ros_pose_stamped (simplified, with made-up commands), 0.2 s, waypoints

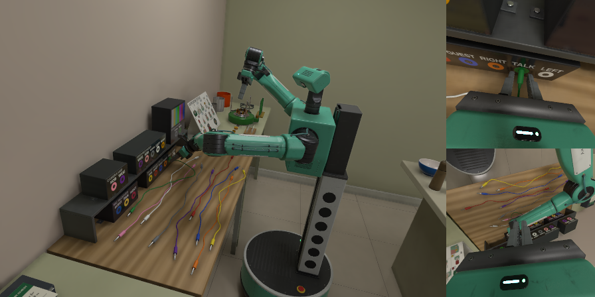R 410 91 453, 15 34 -93, 0 94 35, 5. L 755 120 48, 74 0 -67, 0 -100 1, 28. Base. Camera 173 1435 785, 20 -89 -42, -96 -25 8
right_pose: {position: {x: 0.4097, y: 0.0913, z: 0.4525}, orientation: {x: 0.015, y: 0.982, z: 0.175, w: 0.074}}
right_gripper: {position: 0.0053}
left_pose: {position: {x: 0.7549, y: 0.1198, z: 0.0480}, orientation: {x: 0.915, y: 0.004, z: 0.404, w: 0.003}}
left_gripper: {position: 0.0280}
base: {forward: 0.0000, left: 0.0000, turn_left: 0.000}

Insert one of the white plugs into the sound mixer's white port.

right_pose: {position: {x: 0.4098, y: 0.0912, z: 0.4525}, orientation: {x: 0.015, y: 0.982, z: 0.175, w: 0.074}}
right_gripper: {position: 0.0077}
left_pose: {position: {x: 0.7467, y: 0.1197, z: 0.0534}, orientation: {x: 0.919, y: 0.003, z: 0.395, w: 0.002}}
